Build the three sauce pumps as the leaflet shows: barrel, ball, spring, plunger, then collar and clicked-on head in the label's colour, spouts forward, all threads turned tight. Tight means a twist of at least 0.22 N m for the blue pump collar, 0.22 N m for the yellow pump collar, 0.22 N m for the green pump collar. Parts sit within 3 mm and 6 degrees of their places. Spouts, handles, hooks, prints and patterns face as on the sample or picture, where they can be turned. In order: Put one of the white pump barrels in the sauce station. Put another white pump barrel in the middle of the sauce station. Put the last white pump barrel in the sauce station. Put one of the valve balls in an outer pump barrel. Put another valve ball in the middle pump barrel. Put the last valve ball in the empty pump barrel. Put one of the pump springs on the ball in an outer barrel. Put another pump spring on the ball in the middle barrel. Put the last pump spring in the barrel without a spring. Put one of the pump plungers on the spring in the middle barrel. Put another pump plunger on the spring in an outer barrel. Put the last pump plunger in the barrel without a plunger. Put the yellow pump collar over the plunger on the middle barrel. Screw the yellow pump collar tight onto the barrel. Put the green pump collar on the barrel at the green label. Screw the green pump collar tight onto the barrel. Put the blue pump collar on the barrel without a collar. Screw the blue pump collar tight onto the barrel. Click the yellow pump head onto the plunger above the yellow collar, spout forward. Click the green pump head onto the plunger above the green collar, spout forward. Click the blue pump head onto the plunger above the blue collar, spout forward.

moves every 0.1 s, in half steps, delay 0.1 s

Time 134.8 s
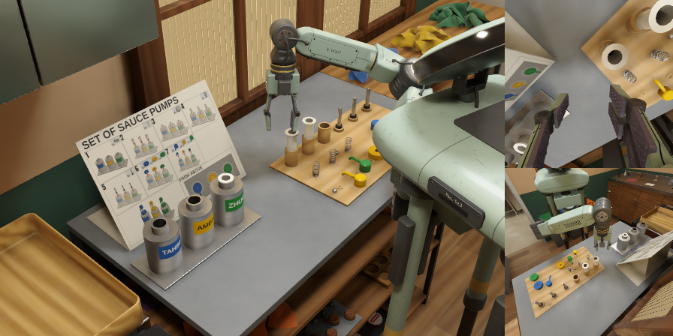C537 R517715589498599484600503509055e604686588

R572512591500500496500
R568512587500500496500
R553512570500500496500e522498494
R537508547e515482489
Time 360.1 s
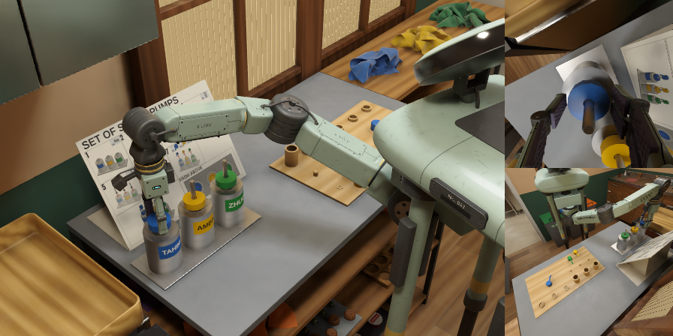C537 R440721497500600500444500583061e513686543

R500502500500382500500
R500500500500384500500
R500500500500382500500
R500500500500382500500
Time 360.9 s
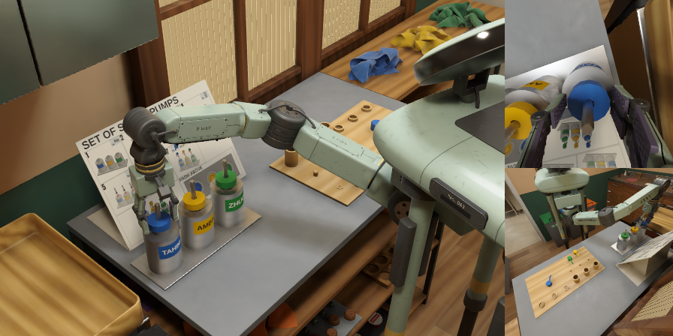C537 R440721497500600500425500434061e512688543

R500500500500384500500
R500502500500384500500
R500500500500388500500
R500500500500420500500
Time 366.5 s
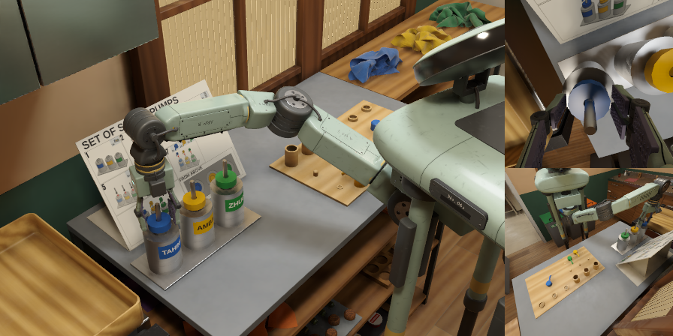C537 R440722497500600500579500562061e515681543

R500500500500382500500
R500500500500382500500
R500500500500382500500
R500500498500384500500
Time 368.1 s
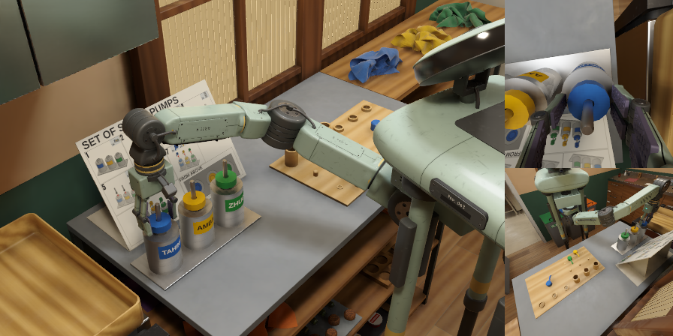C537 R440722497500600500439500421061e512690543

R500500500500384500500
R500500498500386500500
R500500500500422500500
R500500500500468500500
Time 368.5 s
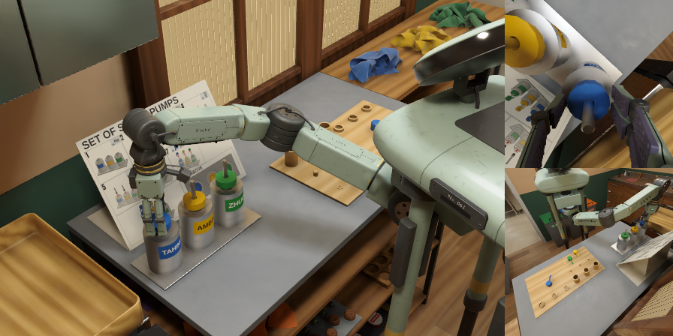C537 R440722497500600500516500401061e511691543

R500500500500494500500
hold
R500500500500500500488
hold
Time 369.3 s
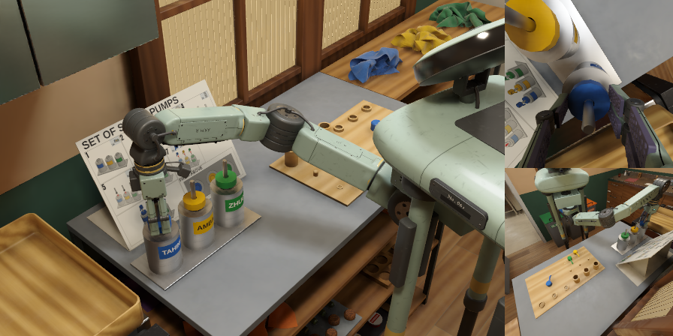C537 R440722497500600500522500402053e511691543

R500500500500582500500
R500502500500610500500
R500502500500618500500
R500502500500618500500
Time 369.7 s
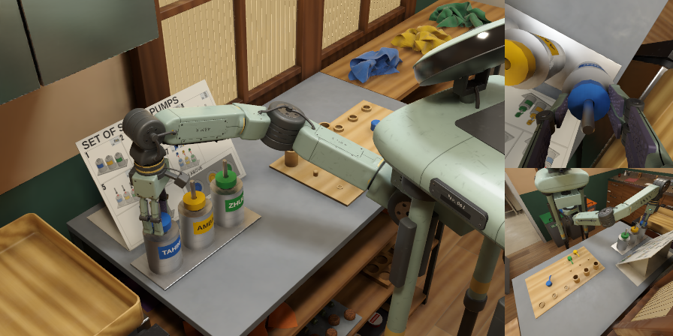C537 R440722497500600500455500411053e512690543

R500502500500618500500
R500502500500614500500
R500502500500616500500
R500502500500616500500
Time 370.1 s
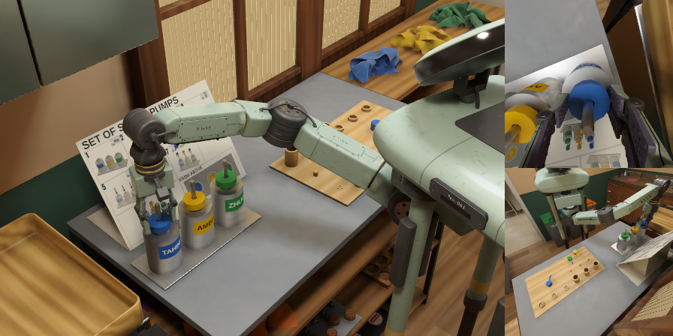C537 R440722497500600500403500475053e513687543

R500502500500618500500
R500502500500616500500
R500502500500618500500
R500502500500618500500
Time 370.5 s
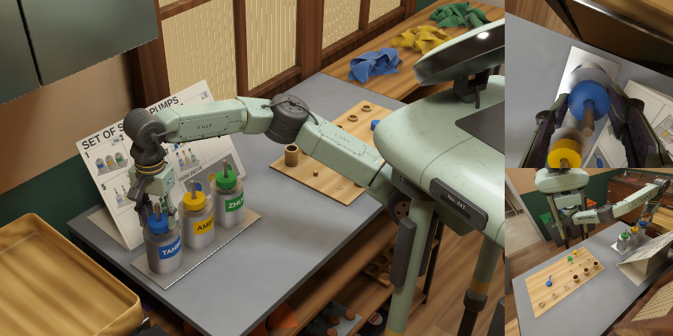C537 R440722497500600500417500555053e514684543

R500502500500620500500
R500502500500620500500
R500502500500618500500
R500502500500616500500
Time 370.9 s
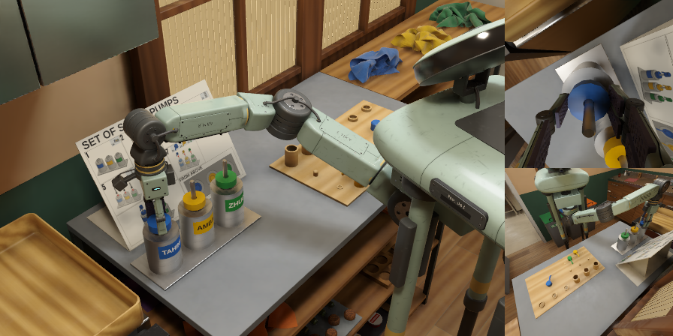C537 R440722497500600500487500599053e515681543

R500502500500618500500
R500502500500616500500
R500502500500616500500
R500502500500618500500e498502500
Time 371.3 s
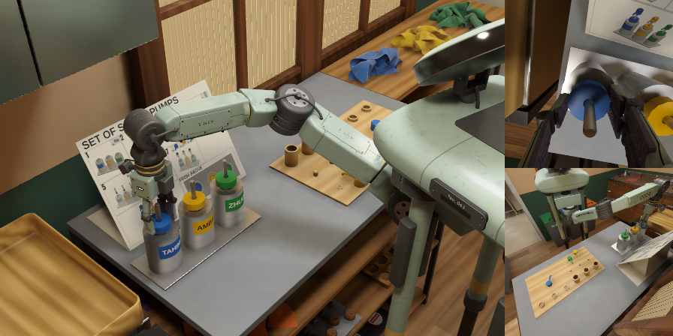C537 R440722497500600500566500575053e517677542

R500502500500616500500
R500502500500618500500e500500500
R500502500500616500500e498506502
R500502500500618500500
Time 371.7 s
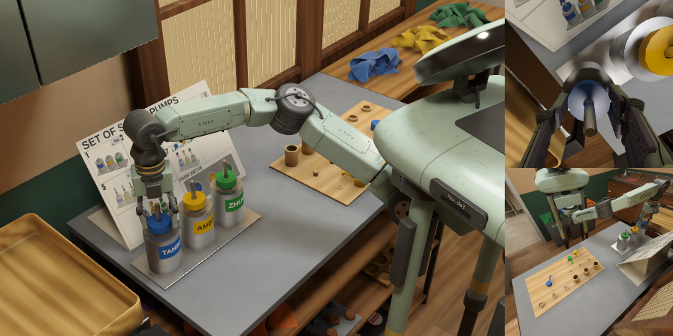C537 R440722497500600500600500501053e517678542

R500502500500614500500
R500500500500578500500
R500500500500534500500
hold
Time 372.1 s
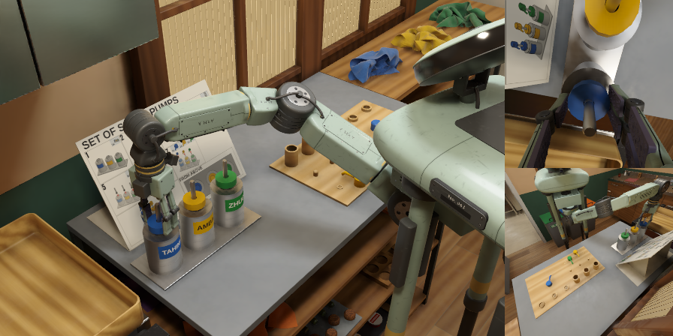C537 R440723497500600500585500447053e517676541

hold
R500500500500498500510
R500500500500498500508
hold
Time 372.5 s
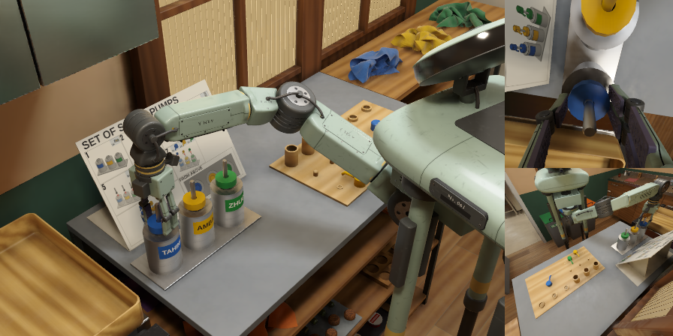C537 R440723497500600500585500447057e517676541

hold
R500500500500498500500
R500500500500462500500
R500500500500416500500
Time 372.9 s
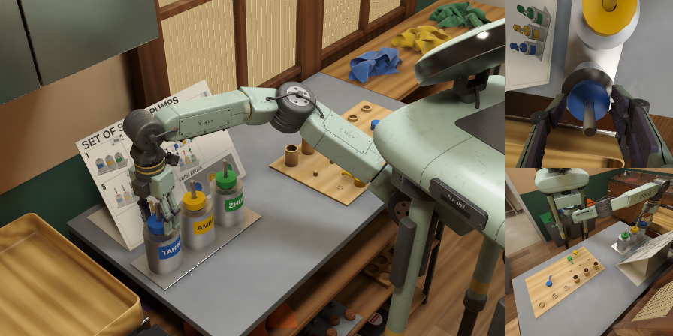C537 R440722497500600500590500456061e517677541

R500500500500388500500
R500502500500382500500
R500500500500382500500
R500500500500380500500
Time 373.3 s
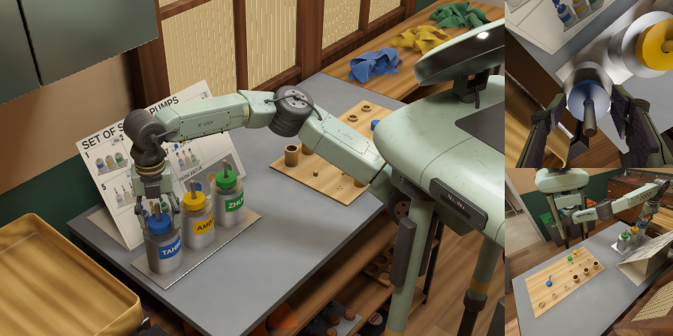C537 R440723497500600500593500537061e516680543

R500500500500380500500
R500500500500380500500
R498502500500382500500
R500500500500382500500
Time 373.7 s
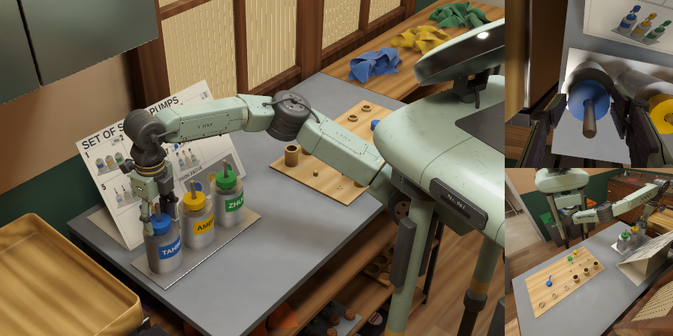C537 R440722497500600500533500594061e514684543

R500500500500380500500
R500500500500378500500
R500500500500380500500
R500500500500382500500
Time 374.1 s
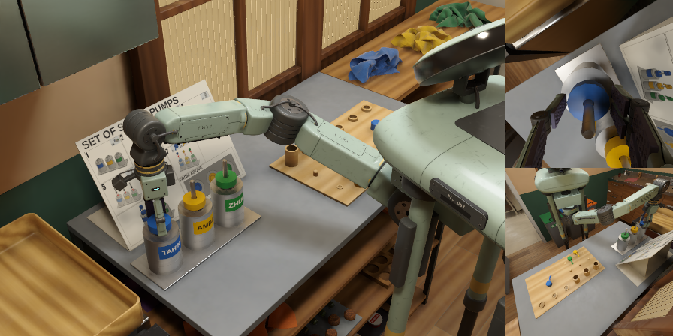C537 R440723497500600500449500586061e513687544

R500500500500382500500
R500500498500382500500
R500500500500380500500
R500502500500378500500
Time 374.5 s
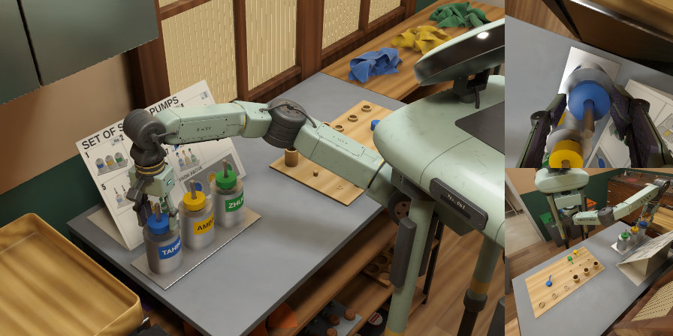C537 R440723497500600500402500518061e512689544

R500500500500380500500e502498500
R500500500500384500500
R500498502500420500500
R500500500500464500500
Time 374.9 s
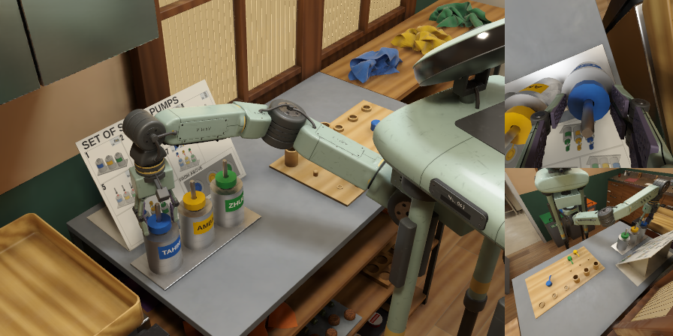C537 R440723497500600500417500444061e512689544

hold
hold
R500500500500500500486
hold
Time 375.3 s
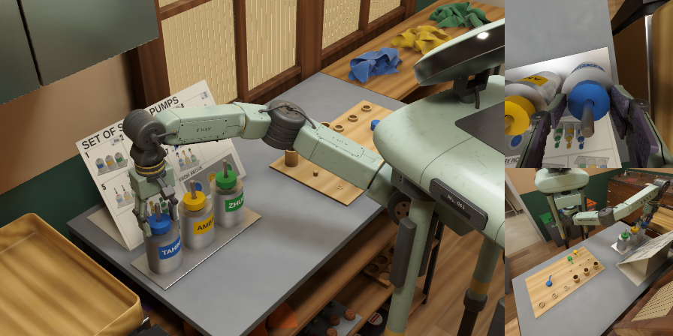C537 R440723497500600500419500442059e512689543

hold
hold
hold
hold
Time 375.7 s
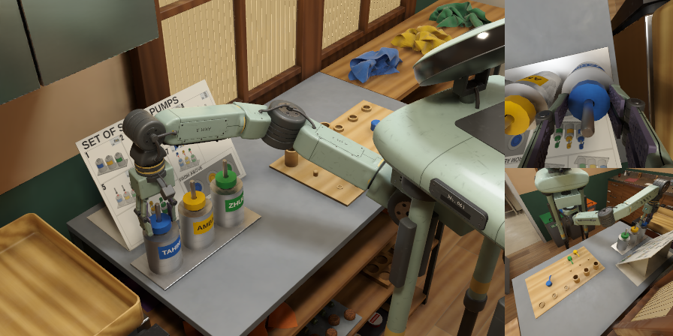C537 R440723497500600500419500442053e512689543

R500500500500504500500
R500500500500540500500
R500500500500584500500
R500500500500612500500
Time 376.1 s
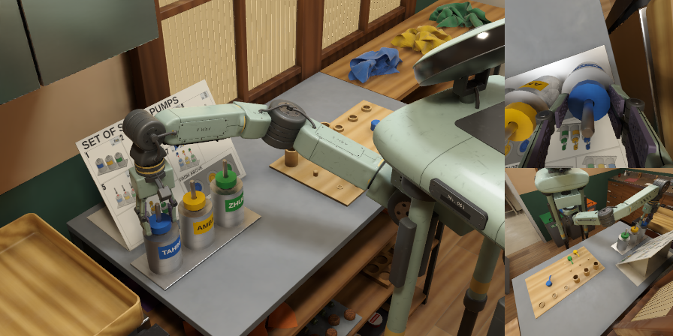C537 R440723497500600500405500467053e513689544

R500500500500618500500
R500500500500618500500
R500500500500618500500
R500500500500620500500
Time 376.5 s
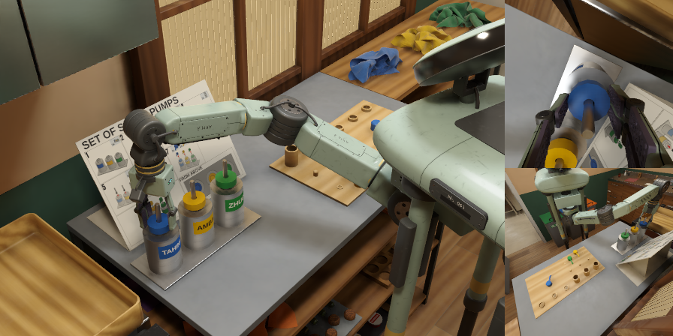C537 R440723497500600500413500550053e514686544

R500500500500622500500
R500500500500620500500
R500500500500620500500
R500500500500600500500
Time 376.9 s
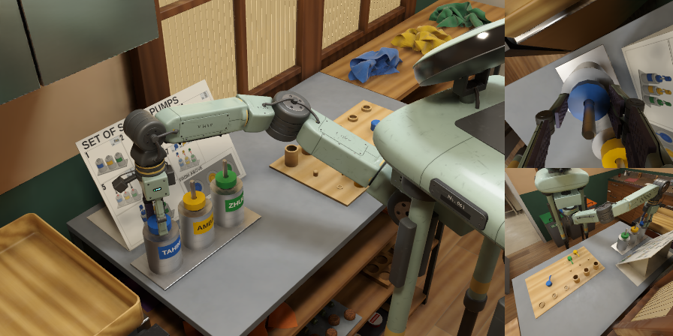C537 R440723497500600500481500598053e515683543

R500500500500582500500
R500500500500560500500
R500500500500542500500
R500500500500528500500
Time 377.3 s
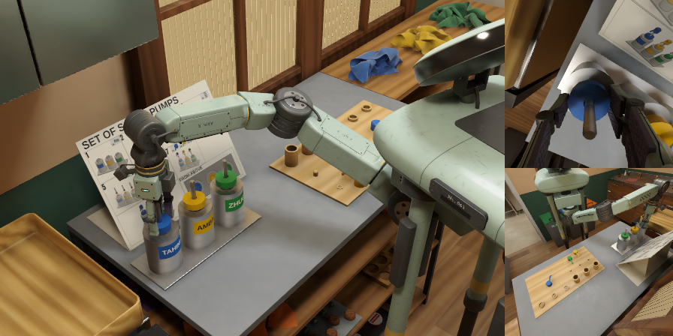C537 R440723497500600500528500596053e516681543

R500500500500522500500
R500500500500514500500
hold
hold
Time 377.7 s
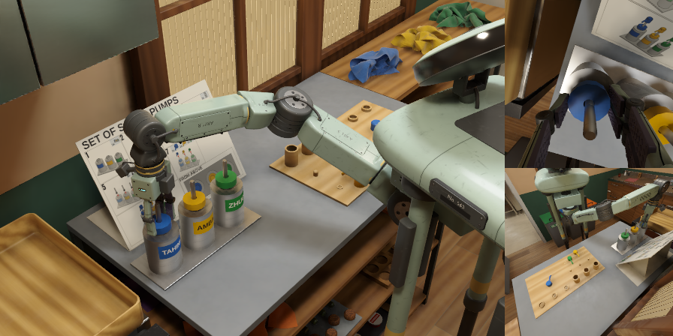C537 R440723497500600500537500593053e516680543

R502500500500500498510
R502500500500500498509
hold
hold
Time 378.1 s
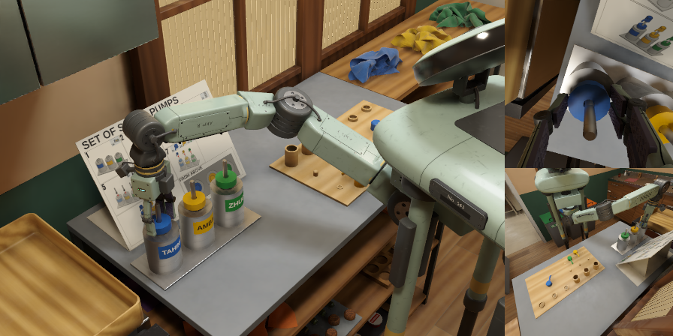C537 R440723497500600500537500593062e516680542

R500500500
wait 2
R504482498
R514464499
R546462503
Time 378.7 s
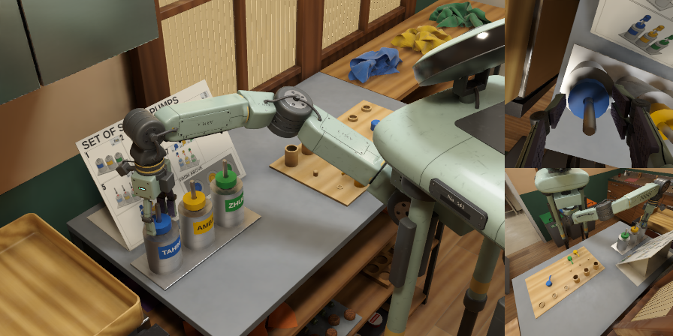C537 R441719497500600500537500593062e516678542

R579476513500502500500
R606488527500504500500e562496586
R618496538498504500500e572506595
R621506548498504500500e584506596
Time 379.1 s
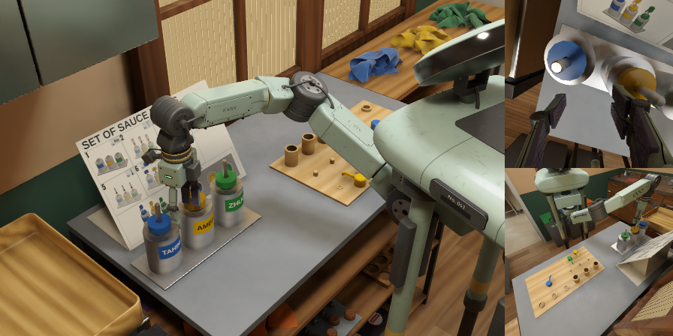C537 R461716502499600500539500592062e529676558

R621510552500506498500e592500586
R620514556500506496500
R616518558500506496500
R612520562
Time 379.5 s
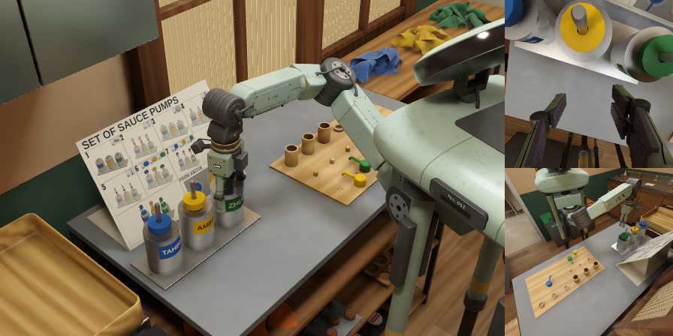C537 R485719513499600500543500590062e549677575

R614520564500506498500
R614522566498506498500e616536556
R612524568498506498500e625532545
R609524572500506498500e634532535
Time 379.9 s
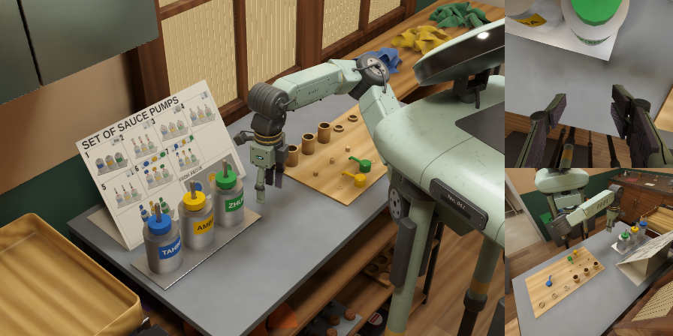C537 R509723527499600500546501589062e574683586

R610524570500506498500
R609526572500504498500e648538510
R605526573500504496500e661514485
R605528575500506496500e669512467
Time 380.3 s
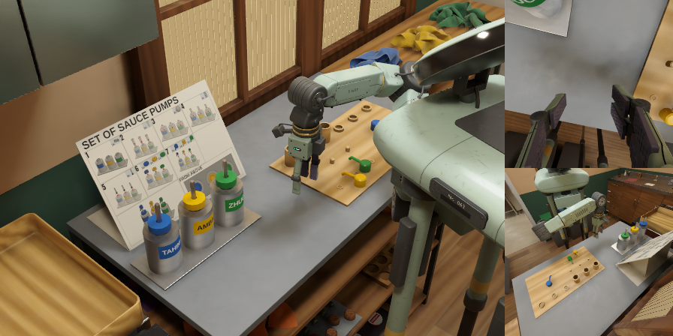C537 R531729542499600500549501587062e606689588

R605528575500506498500e666514447
R601528575500506498500e657510430
R599530575e644512420
R597532573500504498500e624520416
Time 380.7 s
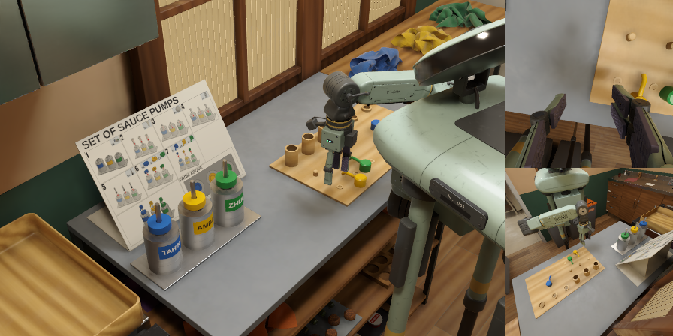C537 R552735557500600499553501585062e639692575

R591532572502506498500e608510411
R574530559e577508427
R549524539502504500500e547514453
R525516522500502500500
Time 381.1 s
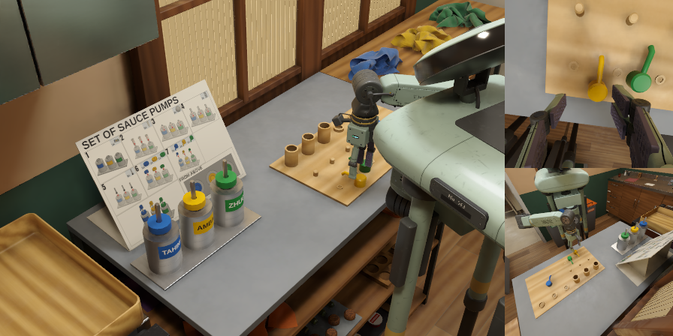C537 R568741569500600500555500583062e656696560

hold
hold
hold
hold
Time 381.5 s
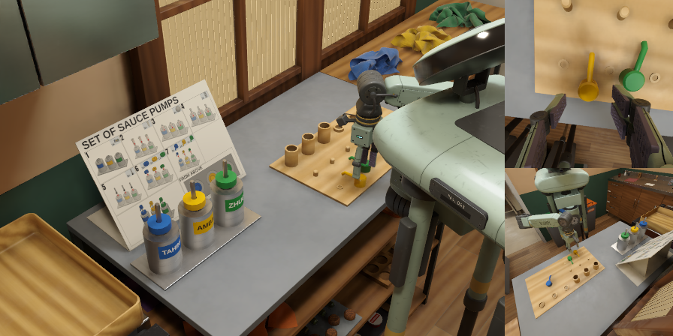C537 R569741570500600500556500583062e657697560

R498522500500500500487
R498544500
R498550500
R500540498
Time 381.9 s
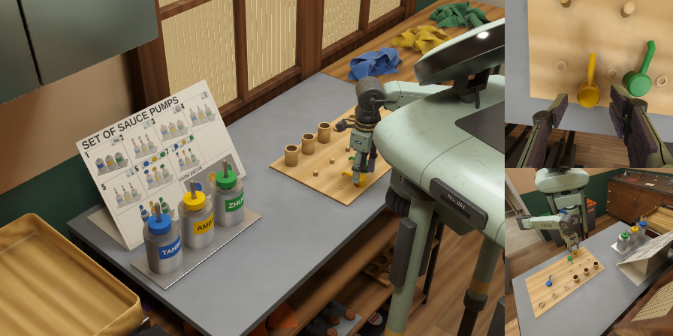C537 R568749570500600499556500583050e657700560

R500522498502500500500
R500508500
hold
hold
R500500500500500500474
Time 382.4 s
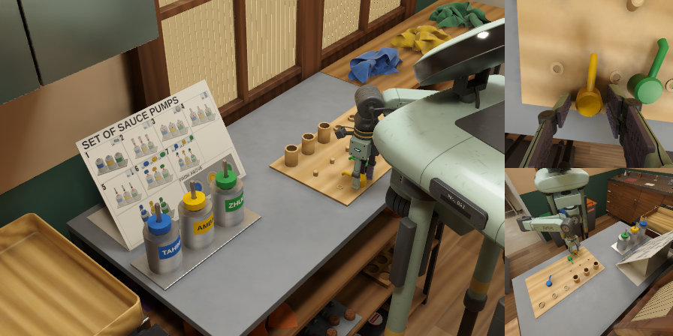C537 R568751570500600500556500583049e658701560

hold
hold
hold
hold
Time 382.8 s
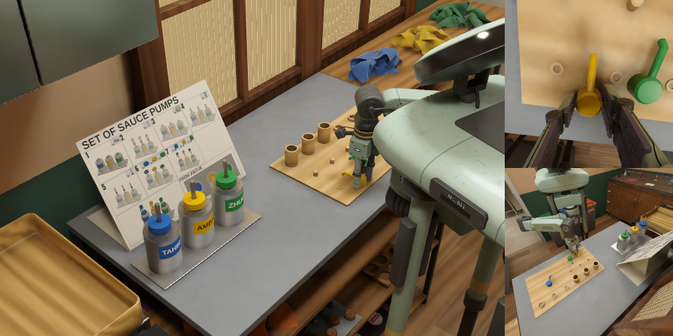C537 R568751570500600500556500583032e658701560

hold
hold
hold
hold
